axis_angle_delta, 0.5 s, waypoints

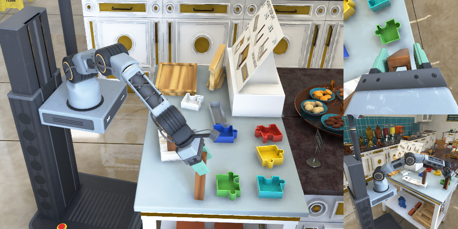R 644 -372 1011, 57 4 -82, 6 -100 0, 57. Base. Camera 794 -1372 1909, -20 79 -58, 97 25 0

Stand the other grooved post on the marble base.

position: -0.1 0.1 0.0; rotation: -0.04 0.31 0.95 0.6; gripper: 1.8
base: 0.0 0.0 0.0
